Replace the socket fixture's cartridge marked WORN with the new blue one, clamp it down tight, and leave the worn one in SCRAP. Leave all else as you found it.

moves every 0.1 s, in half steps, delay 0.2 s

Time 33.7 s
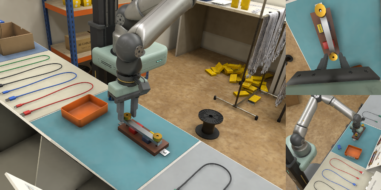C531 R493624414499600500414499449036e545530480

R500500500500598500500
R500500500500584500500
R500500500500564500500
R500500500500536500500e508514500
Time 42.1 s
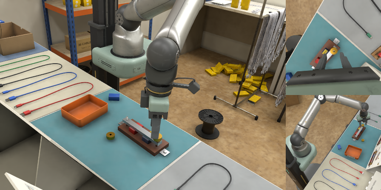C531 R515619392499600500492500400043e541534474

R500514500
R498506500
hold
hold
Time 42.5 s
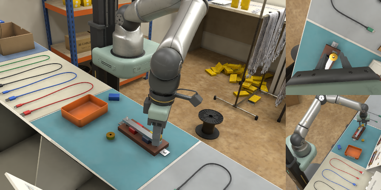C531 R516624391499600500475500403043e543537473

hold
R500500500500500500460
R500500500500500500460
R500500500500500500474
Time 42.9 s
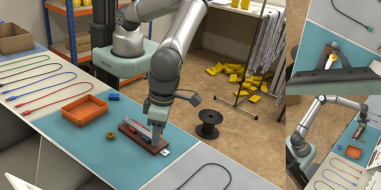C531 R516624391500600500476500403040e543537473

hold
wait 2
R500500500500486500500
R500500500500468500500
R500500500500438500500
